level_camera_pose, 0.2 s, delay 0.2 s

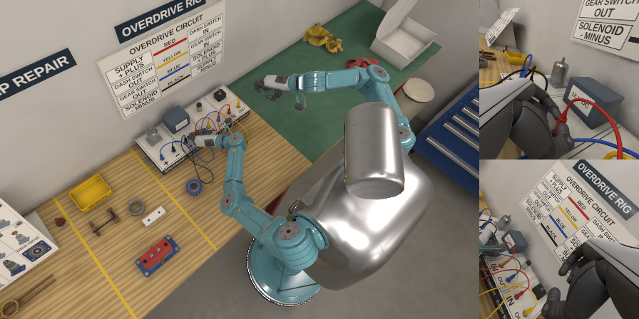R 156 862 758, -30 93 20, -87 -35 34, 13, tips 17 27 107, 18 66 108, 6 44 74. L -112 1080 714, -43 52 74, 87 5 48, 2, tips 19 -34 107, 19 -57 108, 7 -45 63. Base. Camera 1141, 7 88 48, 100 -8 0
R539716439470593520413465534013t500500500i500500500m500500500 L472770429457552574587505548002t500500500i500500500m500500500 B500500500

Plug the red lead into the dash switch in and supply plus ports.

R539716440470593520413465534013m500499500 L472773428455552573587508548000t501478486i504520486
